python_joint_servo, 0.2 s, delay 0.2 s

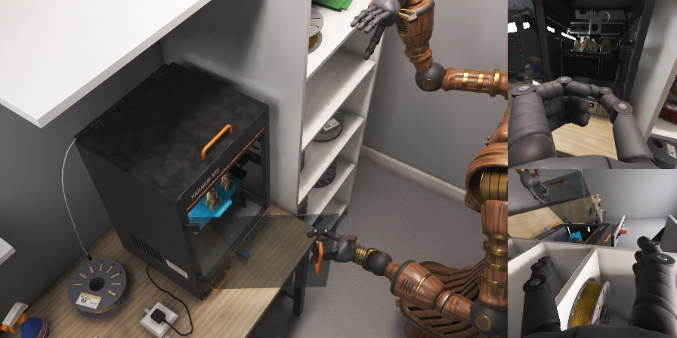R joints 74 -14 87 61 -110 -19, 579 73 751, 11 90 -41, 7 41 91, 126, tips 0 -75 145, 23 74 147, 0 74 147, -23 74 147. L joints -30 35 109 80 33 42, 500 449 257, 96 23 15, 23 -97 0, 0, tips 0 1 145, 23 -11 108, 0 -12 108, -23 -11 108. Torso joints 826. Camera 140 1212 1611, 39 -51 -77, -82 -57 -3
right.servo_j([1.298, -0.244, 1.513, 1.071, -1.921, -0.331])
right.gripper.move(0.126)
right.move_thumb(0.000, -0.075, 0.145)
right.move_index(0.023, 0.074, 0.147)
right.move_middle(0.000, 0.074, 0.147)
right.move_ring(-0.023, 0.074, 0.147)
left.servo_j([-0.517, 0.614, 1.904, 1.389, 0.574, 0.739])
left.gripper.move(0.000)
left.move_thumb(0.000, 0.001, 0.145)
left.move_index(0.023, -0.011, 0.108)
left.move_middle(0.000, -0.012, 0.108)
left.move_ring(-0.023, -0.011, 0.108)
torso.move(0.826)

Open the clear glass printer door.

right.servo_j([1.298, -0.246, 1.514, 1.070, -1.922, -0.331])
left.servo_j([-0.472, 0.677, 1.829, 1.496, 0.617, 0.725])
left.move_thumb(0.000, 0.001, 0.144)
